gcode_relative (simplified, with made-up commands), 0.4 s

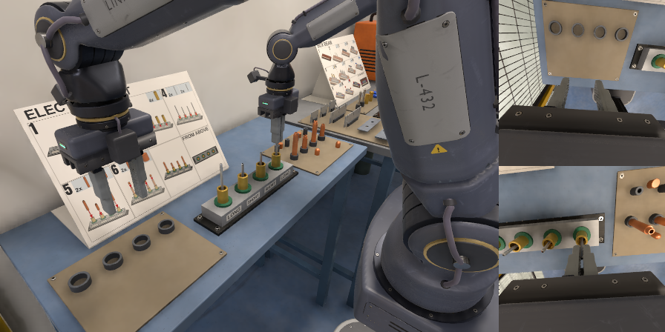R 470 -23 120, 0 0 -100, 0 -100 0, 4. L 448 412 184, 0 0 -100, 0 -100 0, 42. Base. Camera 73 574 448, 55 -67 -50, -77 -64 0

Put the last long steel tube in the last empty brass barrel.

T1 G91 G1 X0.0 Y0.0 Z0.0 A0.0 B0.0 C0.0 S26.5
